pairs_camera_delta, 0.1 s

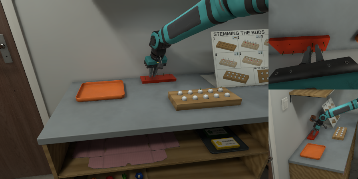R 103 -86 912, -11 66 74, -94 17 -29, 14. Camera 1155, -3 -90 -43

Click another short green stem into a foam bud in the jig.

position x=+1 y=+5 z=+3 rotation rx=+0.1 ry=+0.0 rz=+0.0
